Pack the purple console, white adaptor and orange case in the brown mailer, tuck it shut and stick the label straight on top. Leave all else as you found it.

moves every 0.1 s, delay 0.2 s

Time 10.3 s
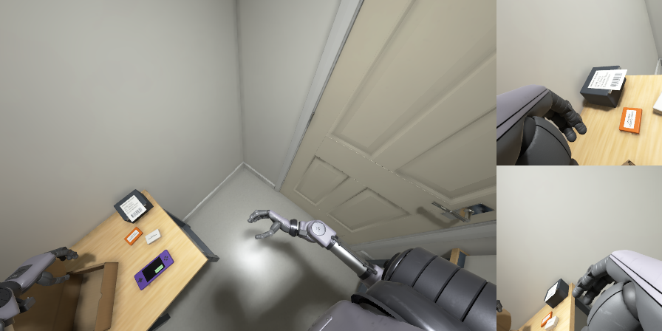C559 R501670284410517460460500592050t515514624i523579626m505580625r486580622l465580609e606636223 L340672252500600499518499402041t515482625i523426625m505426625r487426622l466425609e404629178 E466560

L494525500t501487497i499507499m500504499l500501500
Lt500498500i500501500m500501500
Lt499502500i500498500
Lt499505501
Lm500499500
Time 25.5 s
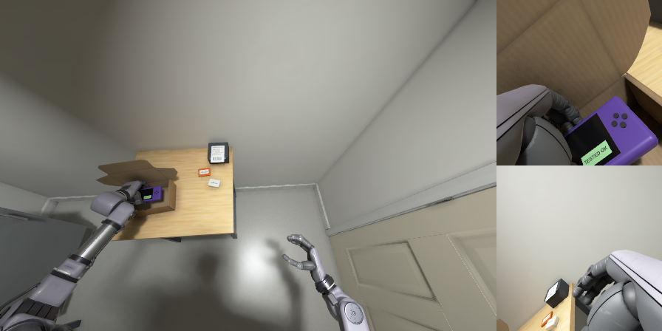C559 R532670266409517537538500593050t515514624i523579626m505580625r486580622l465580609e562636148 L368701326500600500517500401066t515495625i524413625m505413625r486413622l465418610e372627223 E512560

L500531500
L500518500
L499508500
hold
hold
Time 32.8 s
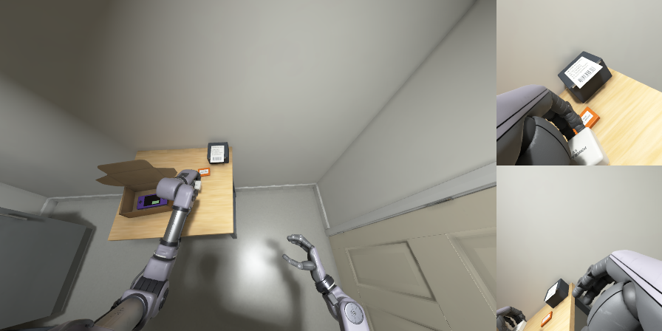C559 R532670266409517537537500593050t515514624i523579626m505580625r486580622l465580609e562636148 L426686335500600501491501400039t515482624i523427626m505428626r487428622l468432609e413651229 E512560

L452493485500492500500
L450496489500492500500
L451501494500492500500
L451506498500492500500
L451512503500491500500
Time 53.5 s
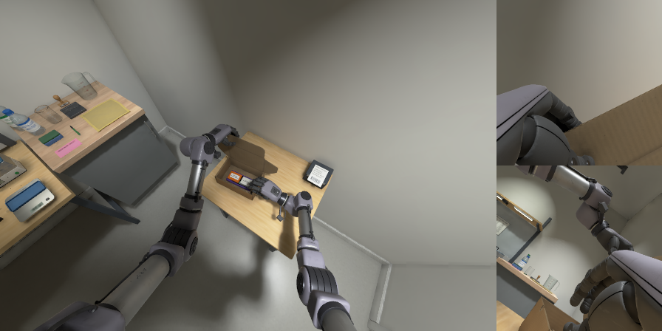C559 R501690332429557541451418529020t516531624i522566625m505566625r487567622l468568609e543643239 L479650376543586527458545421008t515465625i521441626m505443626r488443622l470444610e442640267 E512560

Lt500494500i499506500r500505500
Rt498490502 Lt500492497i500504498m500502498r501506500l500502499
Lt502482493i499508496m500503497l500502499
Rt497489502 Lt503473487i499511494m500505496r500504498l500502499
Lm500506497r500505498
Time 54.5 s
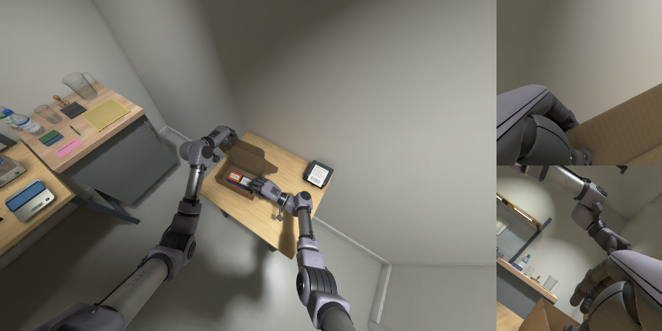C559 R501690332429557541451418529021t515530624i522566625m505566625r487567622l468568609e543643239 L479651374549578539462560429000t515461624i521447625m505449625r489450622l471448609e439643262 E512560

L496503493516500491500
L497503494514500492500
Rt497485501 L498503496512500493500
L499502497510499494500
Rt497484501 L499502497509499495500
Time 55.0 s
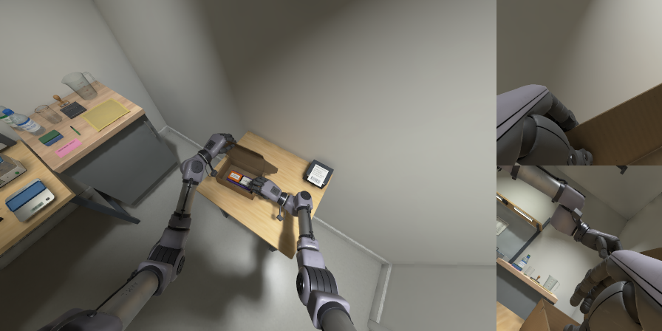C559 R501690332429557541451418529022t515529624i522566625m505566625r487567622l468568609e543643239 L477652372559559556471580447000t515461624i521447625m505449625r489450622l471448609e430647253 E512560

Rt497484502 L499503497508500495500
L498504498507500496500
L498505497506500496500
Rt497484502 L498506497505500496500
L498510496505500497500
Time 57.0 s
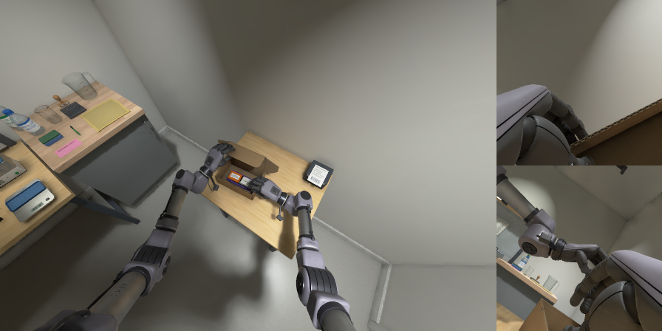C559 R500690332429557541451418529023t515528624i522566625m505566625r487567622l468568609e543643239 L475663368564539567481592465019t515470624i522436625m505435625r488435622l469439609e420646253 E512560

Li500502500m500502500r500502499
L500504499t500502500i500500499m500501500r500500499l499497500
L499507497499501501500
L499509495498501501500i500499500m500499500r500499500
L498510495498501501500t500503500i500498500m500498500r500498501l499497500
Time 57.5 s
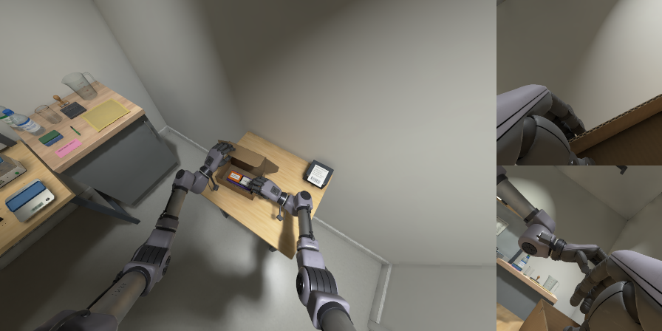C559 R500690333429557541451418529024t515528624i522566625m505566625r487567622l468568609e543643239 L475663368564539566481592464021t515471624i522435625m505434625r487433620l468435609e420646253 E512560

L499511494498501501500t500503500i500498500
L499512494498501501500t500505500i500496500m500498500r500497500l499496500
Rt495481501 L499512494497501501500t500503500i500498500m500501500r500499500
L499514495495501502500t500505500i500495500m500499499r500498500l499495500
L500517495493501503500t500502500i500498500m500502499l499498500
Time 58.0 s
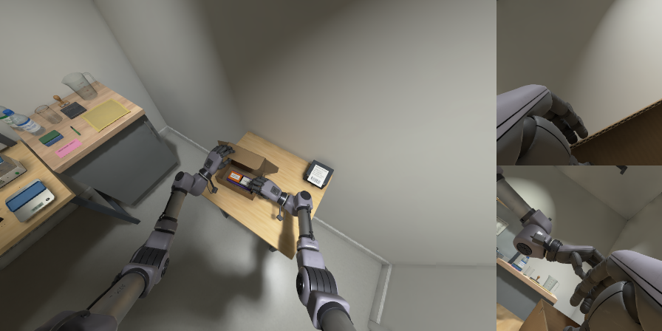C559 R500690333429557541451418529024t515527624i522566625m505566625r487567622l468568609e543643239 L474667366564541565480590463033t515476624i523429626m505426626r487427622l467430609e419646252 E512560

L501518497492501504500t500504500i500497500m500501499r500499500l499496500
L501518499491500505500t500503500m500503499
L503518502489500505500m500503499r500503499
L504517503489500505500
L503510503r500505499
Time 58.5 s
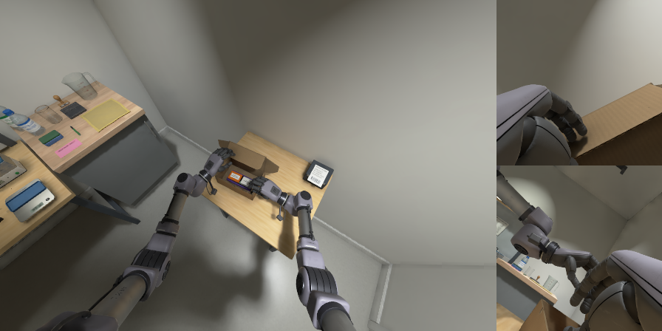C559 R500690332429557541451418529024t515528624i522566625m505566625r487567622l468568609e543643239 L474675365561554558473583451039t515480624i523426626m505426625r486422622l466425609e422647250 E512560

L501504501497500501500m500500501
Lr500503500
Rt496481501 Lm500499500r500502501
L500499497
L494494486
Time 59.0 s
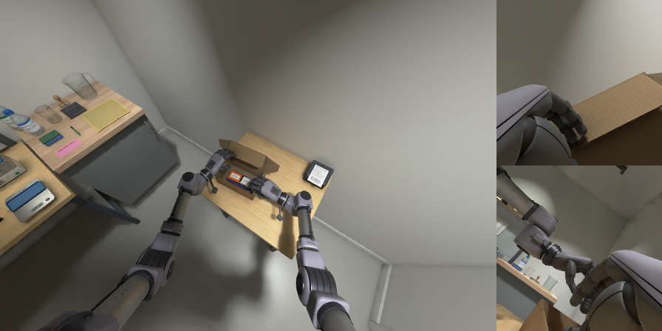C559 R500690332429557541451418529024t515527624i522566625m505566625r487567622l468568609e543643239 L474677366559559555471579446040t515480624i523426626m505426625r487427621l466425609e424648251 E512560

L488488476
L486482473
R503502497 L487474475
R511492493 L489465479r500500501
R519480489499501500500 L491460483499501499500r500499500
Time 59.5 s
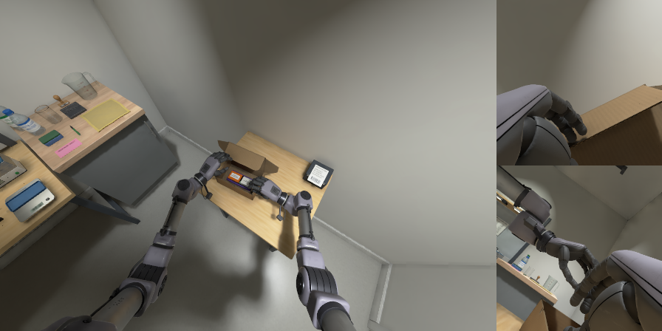C559 R501689332429557541451418528025t514526624i522566625m505566625r487567622l468568609e543643238 L468669355559559555471579446040t515480624i523426626m505425625r487427622l466425609e417650238 E512560

R524470489495503504500t499489500 L494464487496501496500
R524463493490505508500t503511500 L495472492492502493500
R525461496488506510500t504516499 L496481496489503491500
R525460496487507512500t503515499 L497485498487503489500t500498500i500502500m500502500r500501500l500502500
R525460496486507512500 L497486498487503488500t500497500m500501500
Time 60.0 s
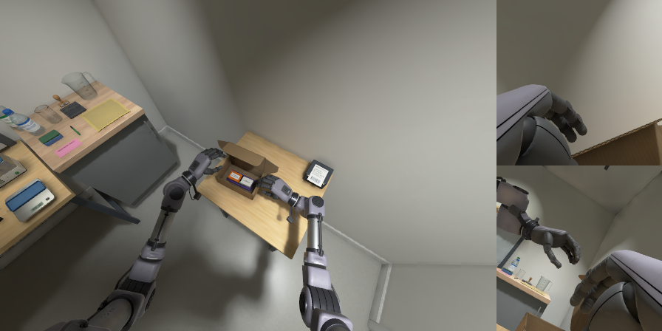C559 R512673328426556539460418542031t514520625i522566625m505566625r487567622l468568609e546649224 L465652349566560546476575438040t515480624i523426626m505425625r487426622l466425609e411650233 E512560

R525460496486506512500 L497488498488503490500t501491499i500505499m500502500
R525461496486506512500 L498493499493502494500t500499500i500501500m500500501
R525461496486507512500 Lt500502500i500499500m500501500
R524462495486506512500
R523464496487506511500
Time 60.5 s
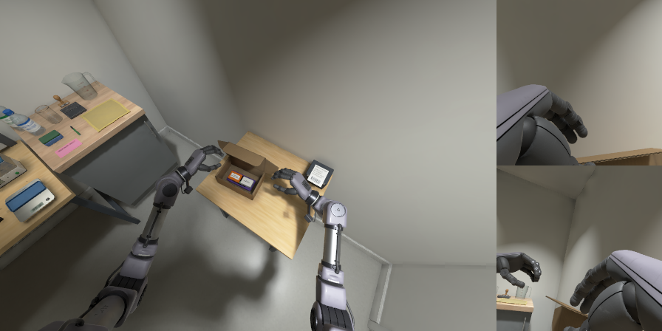C559 R527649325419548534487428569024t515527624i522566625m505566625r487567622l468568609e553651216 L464647348576556534483567427035t515477624i523428625m505427625r487427622l466427609e406648236 E512560

R519471497490505509500
R514477497492504507500
R511481498493503506500
R510483499494503506500
R506490499
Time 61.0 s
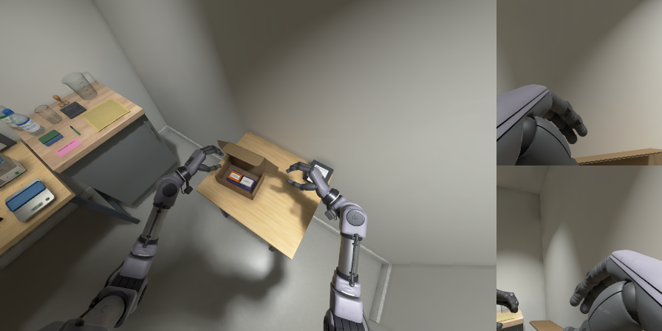C559 R536636324415542533501440580024t515527624i522566625m505566625r487567622l468568609e561651212 L464647348576556534483567427036t515479624i523427625m505427625r487427622l466427609e406648236 E512560

hold
R500501500
hold
hold
hold
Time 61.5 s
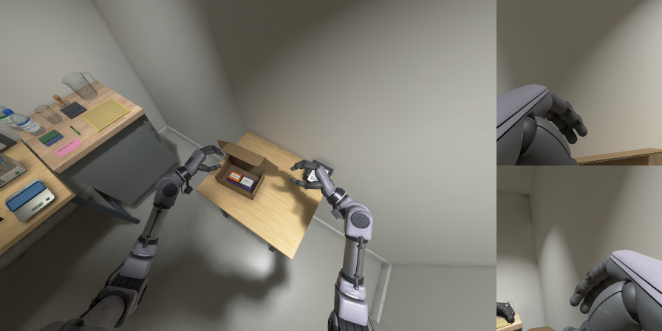C559 R537633323414540533504442581024t515527624i522566625m505566625r487567622l468568609e562650212 L464647348575556534483567427036t515479624i523427625m505427625r487427622l466427609e406648236 E512560

B501503498
B505510494
B510521488
B515531483
B519540478
B523548473
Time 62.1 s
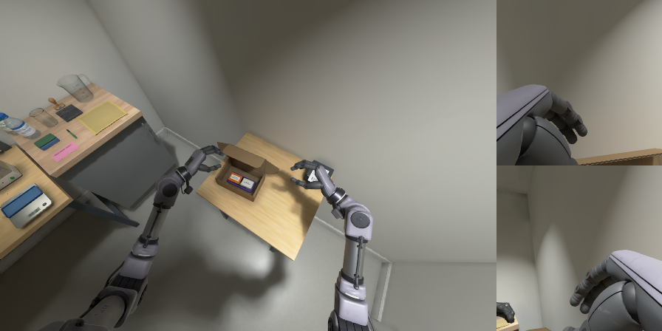C559 R537633323415540533504442581024t515527624i522566625m505566625r487567622l468568609e562650212 L464648348575556534483567427036t515479624i523427625m505427625r487427622l466427609e406648236 E512560

B526553470
B528557468
B529559467
B529558468
B528556469
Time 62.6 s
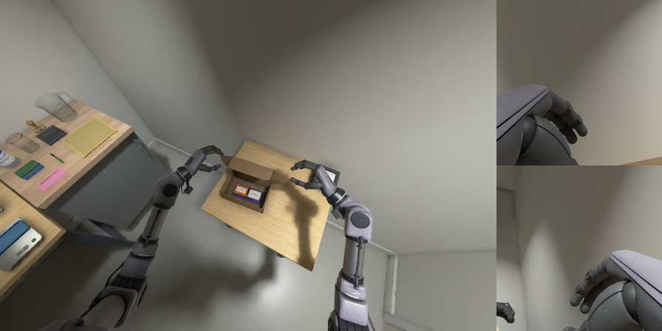C559 R537633323415540533504442581024t515527624i522566625m505566625r487567622l468568609e562650212 L464647348575556534483567427036t515479624i523427625m505427625r487427622l466427609e407648235 E512560

B526553470
B522546474
B519540478
B515531482
B510521488
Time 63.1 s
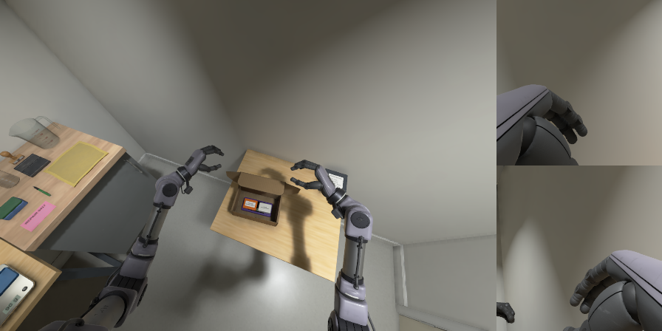C559 R537633323415540533504442581024t515527624i522566625m505566625r487567622l468568609e562650212 L464647348575556534483567427036t515479624i523427625m505427625r487427622l466427609e406648236 E512560

B505511494
hold
hold
hold
hold
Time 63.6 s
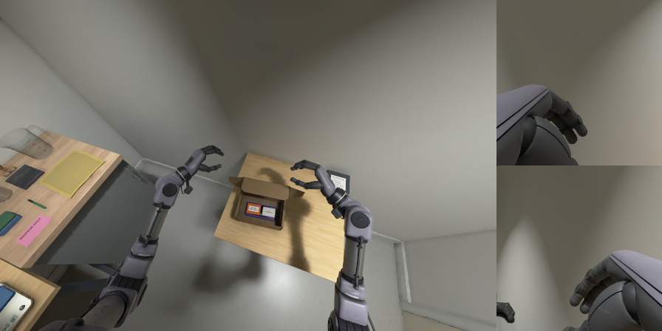C559 R537633323415540533504442581024t515527624i522566625m505566625r487567622l468568609e562650212 L464648348576556534483567427036t515479624i523427625m505427625r487427622l466427609e406648236 E512560

hold
hold
R503502499499500501500 L500501500499500499500
R518513497496502506500 L498506499495500495500
R533525493492504511500 L497512498490501490500
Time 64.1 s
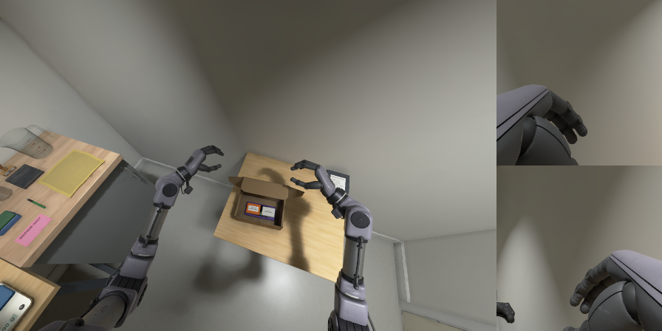C559 R538633323414540533504442582024t515527624i522566625m505566625r487567622l468568609e563650211 L464648348576556534483566427036t515479624i523427625m505427625r487427622l466427609e406648236 E512560

R539531491490505513500 L498516497487501488500
R537532492490506514500 L497516498487501488500t500499500i500502500m500501500r500502500l500502500
R532532494490506515500 L497516498488501488500t500497500
R527532495490505514500 L497516497488502488500t501490498i500505499m500502499r500502500
R524532495490505513500 L496516497488502488500t500499500i500501500m500500501
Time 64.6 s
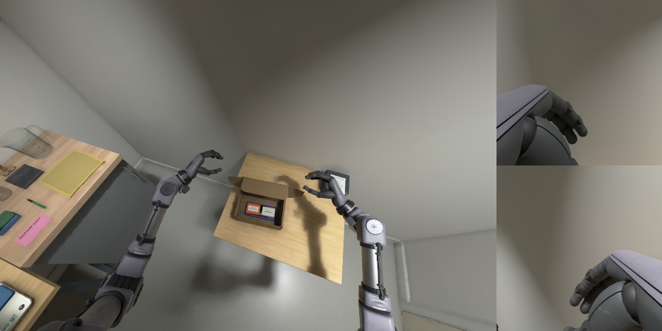C559 R556648320410524535524461589024t515527624i522566625m505566625r487567622l468568609e578646202 L463655346587545521495552415034t515478624i523429625m505428625r487428622l467428609e403647236 E512560

R521532496490506514500 L496515498488501488500m500501500
R516531496490505514500 L497515498487501488500
R513532497490505514500 L497516497487501488500t500500501i500501500m500502500r500502500l500502500
R509532498490505514500 L497516497488501488500t500498500i500501500m500500501
R505530498490505513500 L497516497488501488500t501491498i500504499m500502499
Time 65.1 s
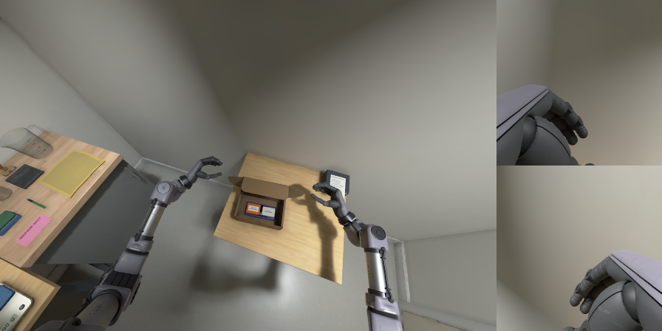C559 R566665318409507541540486591024t515527624i522566625m505566625r487567622l468568609e580645200 L462663344596527511502530405031t515476624i523430625m505430625r487430622l467429609e402646237 E512560

R502518499494503508500 L498516497487502488500t500499500i500500501m500501500
R501505500498501502500 L498516497487502488500i500500501m500502500r500501500l500501500
R501500501 L498517497488501488500t500501500i500499500m500500501l500502500
L498515497489501489500t500501500i500501499m500502500r500501500
L499509498493501494500i500501500m500501500
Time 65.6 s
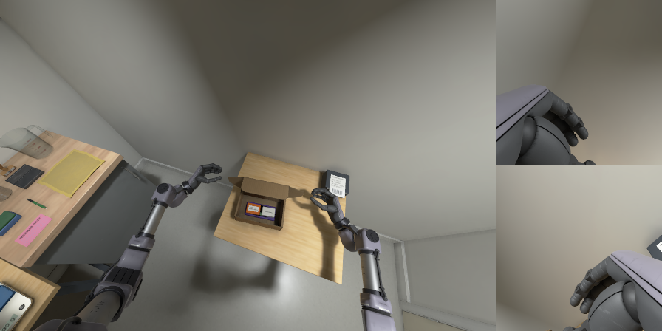C559 R568673317411500545545500589024t515527624i522566625m505566625r487567622l468568609e578646201 L461671342600506504504507400026t515473624i522432626m505431625r487432622l467431609e403646239 E512560

hold
L500501500500500500500
hold
L500500500
R498500500 L502500500
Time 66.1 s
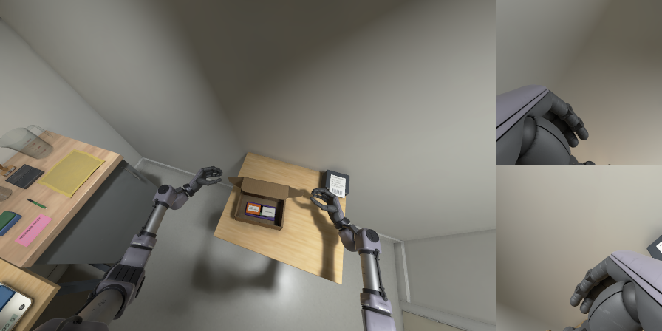C559 R568673318411500545545500589024t515527624i522566625m505566625r487567622l468568609e578646201 L461673342600500503503500400026t515473624i522433626m505432625r487432622l467432609e404646240 E512560

R486500502500501500500 L513500496500499500500
R474500504500502500500t500501500r500499500l500499500 L525500492i500502500m500502500r500502500l500501500
R471500504500502500500t500504499i500499500m500499500 L528500491499499500500t500498500i500503500m500501500
R475500504t500501500r500499500 L525499494t500493498i500505498m500502499r501506500l501506500
R478500505t500503500i500496500m500496500r500496500l501496500 L522500495500499500500t500498500i500503500m500503500r500502500l500502500
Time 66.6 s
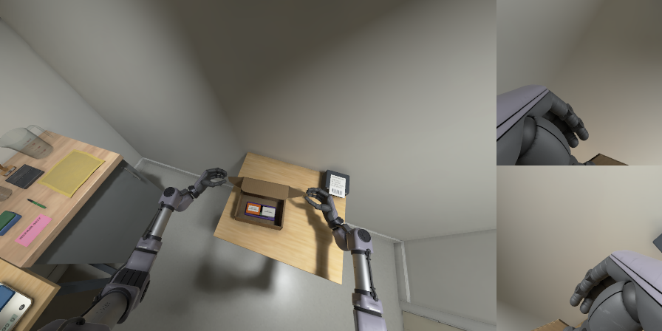C559 R558673319412500547547500588022t515529624i522566625m505566625r488566622l468567609e571649200 L470673339600500505505500400023t515472624i522435626m505434625r488434622l468433609e410649236 E512560

R480500504t500503500i500496500m500496500r500495500l501495500 L520500495t500498501i500504500m500505500r500504500l501504500
R488500502t500504500i500496500m500495500r500495500l501495500 L512500497r500505500l501504500
Rt500504500i500496500m500495500r500495500l501495500 Lt500497500i500505500m500505500
Rt500503500i500496500m500495500r500495500l501495500 Lt500495500i500505500m500505500r500505500l501504500
Rt500504500i500495500m500495500r500495500l501495500 Lt500495500i500505500m500505500r500505500l501504500
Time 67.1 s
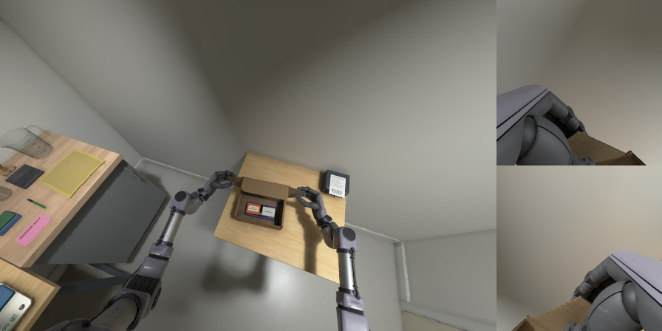C559 R551673321412500547547500588012t515533624i522561625m505560625r488560622l469561609e564651200 L477673337600500505505500400014t515469624i522440625m505439625r488441622l469439609e416651233 E512560

Rt500504500i500495500m500495500r500495500l501495500 Lt500496500i500505500m500505500r500505500l501504500
Rt500504500i500495500m500495500r500495500l501495500 Lt500495500i500505500m500505500r500505500l501504500
Rt500501500i500495500m500495500r500496500l500499500 Lt500495500i500505500m500505500r500504500l501504500
Rt500505498i500498499m500499499r500495500l500498499 Lt500496499i500502499m500501500r500502499l501505500
Rt501514495i500495497m500498498r500497499l500498499 Lt501487495i500506497m500502498r500503499l500501500
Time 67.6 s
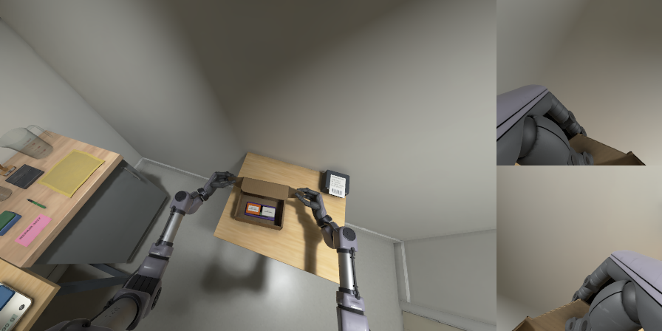C559 R551673321412500547547500588001t515536625i521553626m505552626r489553622l470555610e564651200 L477673337600500505505500400001t515463625i521448626m505447626r489447622l470445609e416651233 E512560

Rt503523490i499491495m500496497r500496498 Lt503478490i499510495m500504497r500504498l500501500
Rt503524490i499490495m500495497r500495498l500499500 Lt503475489i499512495m500505497l500502499
Ri499489495m500494497r500495498 Li499514494m500506497l500502499
hold
R500500499500502500500l500499500 L499500499500498500500l499501500
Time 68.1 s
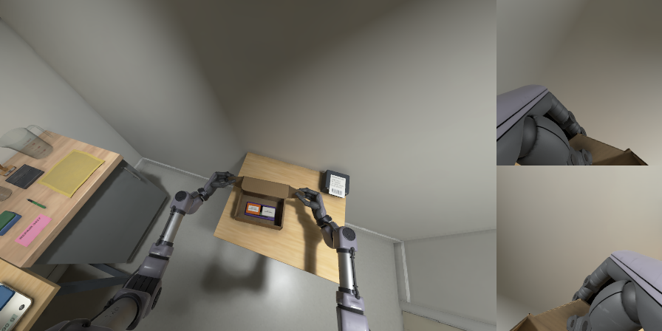C559 R551673321412500547547500588000t515540623i521552624m505552625r489552622l470554609e564651200 L477673337600500505505500400000t515461624i521448625m505448625r489448622l471446609e416651234 E512560

R498500496500508500500 L500500496500493500500l499500500
R497500493499513500500l500498500 L500501492500488500500
R496501490499515501500 L500501489499485500500
R495501491500516501500 L501500490499483500500
R495501491500517500500r500494497l500497499 L501501490500483500500
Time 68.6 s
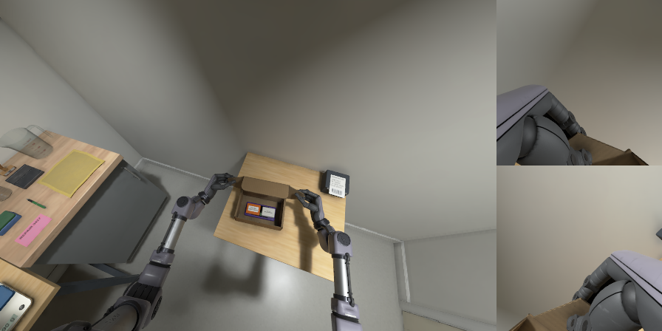C559 R550673319420500561561500580000t515539624i521552624m505552625r489552622l471554610e557653193 L477673335598500520520500402000t515461624i521448625m505448625r489448622l470445609e419652225 E512560

R494501491500515500500 L501501490500486500500
R493501491500509501500 L502500489500492500500
R493501492 L503500489
R492500493 L505501490l499502499
R491501494 L507501491l499502500
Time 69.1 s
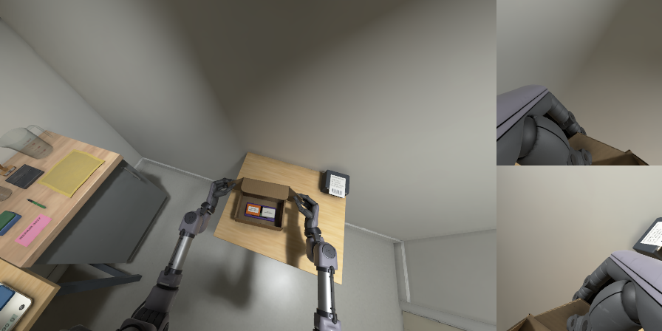C559 R548673315434500575575499566000t515540623i521552624m505552625r489552622l471553609e545653185 L477673331592500539539501408000t515460624i521448625m505448625r489448622l470445609e426653212 E512560

R491501495 L508501491l499500500
R491501496t502514495i499493498m500497499r500497499 L508501492t502485494i499509496m500504498r500502499
R492501497t500504499i500499500m500499500r500499500 L507501493t500496499i500502499m500501500r500500501
R493501497t500500499i500501500m500501500r500501500l500501500 L506501494t500500499i500499500m500499500r500499500
R493501497500498500500r500501500l500502500 L506501495t500500499r500498500l500499500
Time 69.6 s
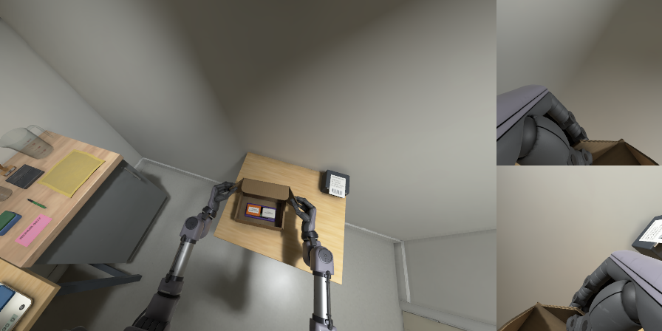C559 R544673312435500576576499565000t515538624i521552625m505553625r489551622l471551609e541653183 L479673327592500540540501408000t515462624i521448625m505448624r489449621l470446609e428653208 E512560

R492501497t500500499i500501500m500501500r500501500 L506501495i500499500m500498500r500498500
R492500497500498501500i500501500m500501500r500501500l500502500 L506500494500502499500t500499500i500499500r500498500l500498500
R493500497500498501500t500498500i500503500m500503500r500504500l499504500 L505500495t500502500i500497500m500496501r500496500l499496500
R495500499t500496500i501507500m500507500r500504499l498509500 L504500497t500506500i501491499m500492500r499494500l499494500
Rt501496500i501508500m500507500r499510499l498509501 Lt500507500i501491499m500492500r499493500l499494500
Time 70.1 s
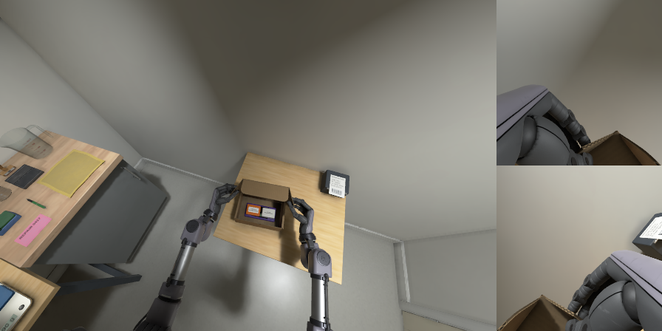C559 R542673310433500575575500567009t514534624i521557625m505558625r488556622l470555609e540652181 L481673324592500539539500408007t515465624i521443626m505443625r488444621l470442609e429652206 E512560

R498500501i501507500m500506500r499508499 Lt500505500i501493499m500493500r499494500l499495500
Rt500499500i500505500m500504500r499508500 Lt500500501i500497500m500496501r500496500
Rr500501501l500501500 Li500501501r500498500
Rt500501501i500500501m500500501r500498501 Li500503501m500500501
Lm500501501
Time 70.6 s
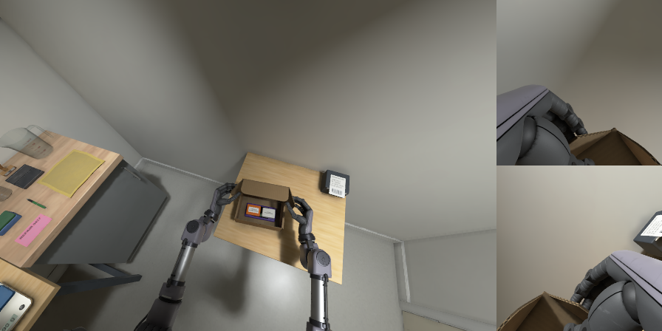C559 R541673310433500574574500567020t515531624i522566625m505566625r488566621l469563610e539652181 L482673323592500538538500408020t515469625i522434625m505434625r488436622l468436609e430653206 E512560

R499500500500499500500t500498500m500500501r500501500l499503500 L501500499500501500500t500502500i500501500m500499500r500497500l499497501
R496500499500497500500 L503500497500502500500r500498500
R494500498500496500500t500496500i500501500m500501500r500503499l499503500 L505500495500503500500t500502500r500499500
R493500498500495500500t500496500i500502499m500502499r500503500l499503500 L507500494500503500500t500504500i500498500m500498500r500498500l499497500
R493500497500495500500r500502500 L507500494500503500500t500502500i500500499m500501500r500499500l500499500
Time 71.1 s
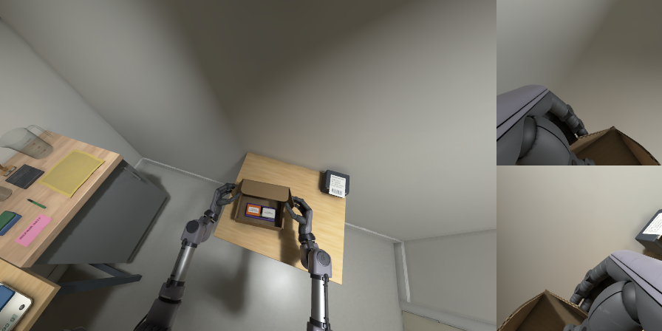C559 R540673310431500572572500569023t515529624i522567626m505567626r488566622l468567610e540652181 L483673322593500536536500407022t515471625i522434626m505433626r488434622l468434610e430652206 E512560

R494500497500495500500t500496500i500504499m500503499r500504500l499504500 L506500494500504500500t500505500i500496499m500497500r500496500l499496500
R493500498500494500500m500502500 L506500495500505500500i500496499m500497499
R493500501500493500500m500501500 L507500497500506500500
R493500502500493500500t500497500i500502501m500502500r500502500l499502500 L508500498500507500500i500499500
R493500502500493500500r500502500 L507500499500507500500t500503500i500498501m500499500r500498500l500498500
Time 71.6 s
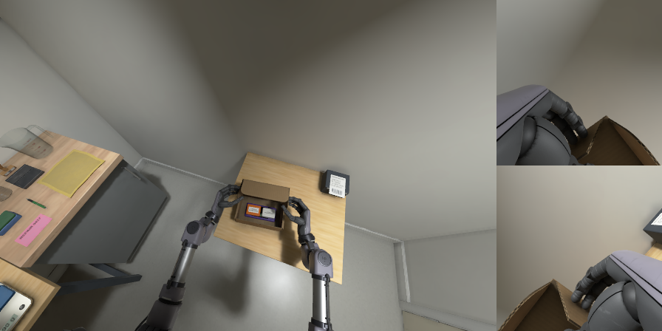C559 R536673308423500564564500577034t515523624i523571625m505573625r487571621l467571610e541652182 L486673319596500528528500404033t515476625i523429625m505427625r487430622l467429610e430652205 E512560

R496500502500491500500t500498500 L503501500500509500500
R504500501500488500500t500499500m500499500 L497501502500512500500t500501499m500502500
R512500499500485500500t500497500i500500499m500501500r500502500l499503500 L491500504500515500500t500502499i500499500m500500501r500497500l499497500
R516500499500484500500t500498500m500501500r500502500 L487500504500516500500m500499501
R519501499500484499500 L483500505500516500500m500499500
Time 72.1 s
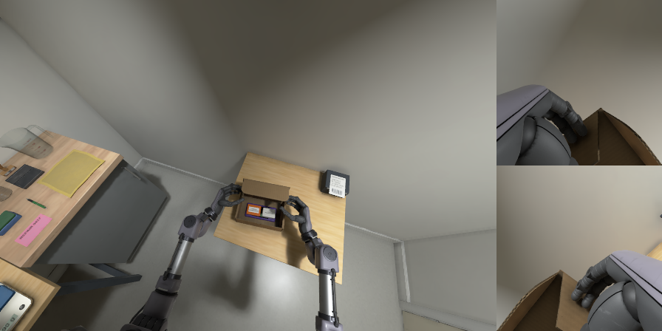C559 R537673308411500547547500589039t515520624i523574625m505574625r487574621l466574610e551653186 L484673319600500508508500400039t515480624i523426626m505426625r487426622l466426610e422653213 E512560

R524501500500484499500r500501500 L478500508500516500500
R528499503500486500500t500497500i500503501m500503501r500503500l499503500 L475499512500515501500t500502500i500498499m500498499r500498500l499498500
R528496508500489500500r500503500 L477498517500511501500t500503501i500497500m500497500r500497500l499497500
R526496512500492500500m500502500 L481496521500508500500m500498500
R523496517500494500500t500497500i500503500m500503500r500503500l500502500 L486495524500506500500t501504500i500496500m500497500r500497500l499497500
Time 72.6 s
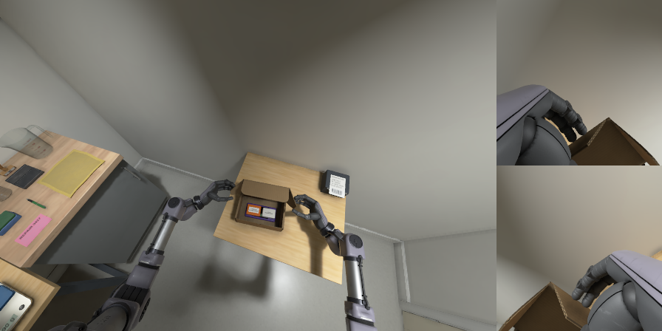C559 R549673308403500525525500597044t515517624i523577626m505577626r487577621l465578610e571649197 L474673324599500484484500401044t514482624i523424625m505423625r487424622l466423610e408649231 E512560

R516496522500496500500i500502500m500501500r500502500l500501500 L494496526500504500500t501502500i500498500m500498500
R504497526t500496500i500503500m500503500r500504500l499503500 L506498526t500503500i500497500m500496500r500496500l499497500
R496500523 L513499520i500498500
R496501513 L509500510t500502500
Rm500501500
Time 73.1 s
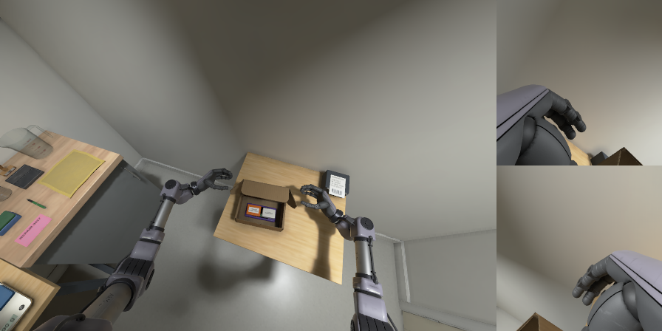C559 R555671319402499518518500598052t514513624i523580626m505580625r486581621l465581610e574646213 L473671336598500478478500402052t515487625i524420625m505419625r486419622l465419610e412647246 E512560

R499501499
hold
R496500500500499499500 L504500500501501500500
R488500498502497499500 L513500497502503500500
R480500497503494499500 L519500492502506500500
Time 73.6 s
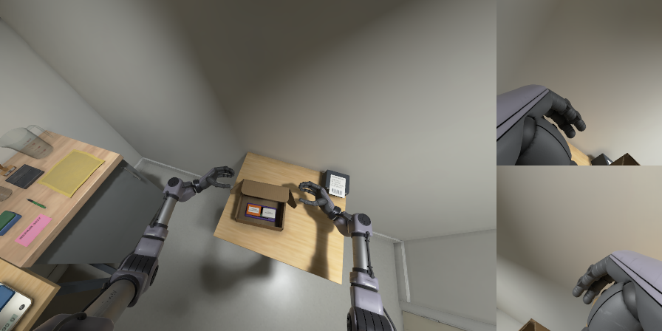C559 R553671320401501517517499599053t514512624i524580626m505581625r486582621l465582610e574646214 L475671337597500477477501403054t515488625i524419625m505418625r486418622l465419610e413647247 E512560

R478500495501490499500 L519500488502510500500
R477500495500487499500 L519500487501513501500
R477499498500487500500t501500500 L520500488500513501500
R479500498501488499500 L520500488501513500500
R483501496505490497500 L516501489504511500500
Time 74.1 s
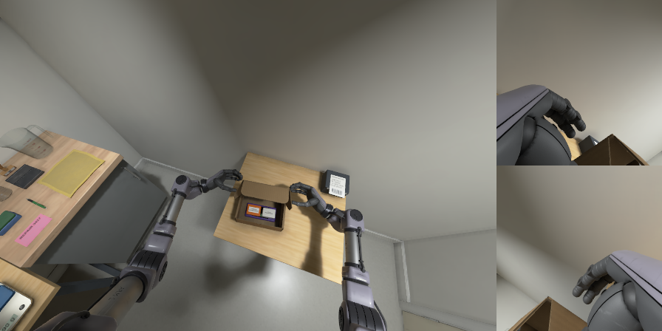C559 R542671317400501499499497600053t514512624i524580626m505581625r486582621l465582610e568647220 L485671330592501460460503409054t515488625i524419625m505418625r486418622l465419610e420647251 E512560

R487502492509493496500t500501500i500499500m500499500r500498500l500499500 L512502488508508501500t500499500r500502500l500501500
R491504489513495494500t500506500i500497500m500498500 L505503486513506501500t500495500i500503500m500501500
R494505486515495492500t500501500i500499500m500499500r500499500 L500504484517505500500t501489499i500505500m500502500
R495506486516495492500 L499505485518505500500t501486498i499508499m500504499
R496506487516495492500 L499506487518505501500t499504500i500499500m500501500
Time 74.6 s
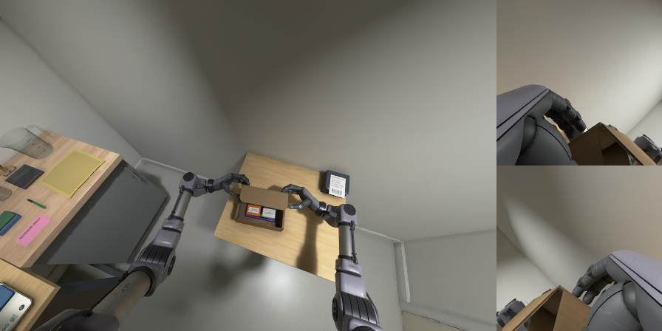C559 R535673312402514486483477596049t515516624i523579626m505580625r486580621l465581610e566647222 L489673322584513447446522419045t516481624i523422625m505420625r486420622l465419610e424647253 E512560

R496507487515494492500t499498500 L499507487518505501500t499507500i500498500
R496508488515494492500t499496500i500502499m500502500r500502500l500502500 L499509486518506501500t499509501i500496501r500499500
R496509489515495491500 L499509487518506502500t499508500i500496500m500497500r500498500l500498500
R496509489515495491500t500497500i500502499 L499509489518506502500t500507500
R496510489515494491500t500498500i500501500 L499510489518506502500
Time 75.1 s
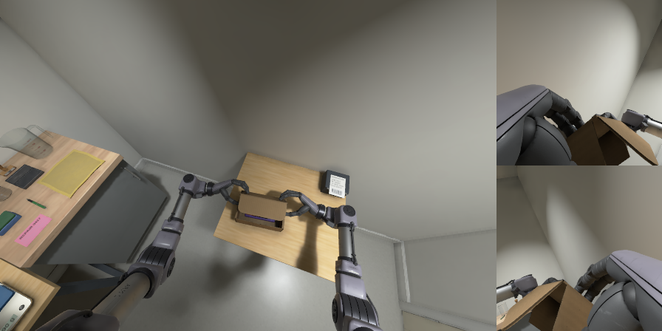C559 R534678306407532484470456585055t515512624i524582625m505582625r486582621l465582610e566647222 L488678316578531446438543434054t515488624i524419626m505420625r486419622l465419610e424647252 E512560

R496511490515494491500t500496500i500503500m500503500r500503500l500502500 L500510489517505502500t500505500i500497500m500497500r500497500l499497500
R495511491515494491500i500503501m500503500 L500511490518505503500i500498500r500497500
R498509492512495492500t500496501i500503501m500503500l500502500 L500510492516506504500t501504500i500497500m500497500r500496500l499497500
R506502495506498496500t501495500i500504500m500504500r500503500l499503500 L499504497509506506500t501502500
R512495497m500504500r500503500 L499499501504506508500i500497500m500497500r500497500l500498500
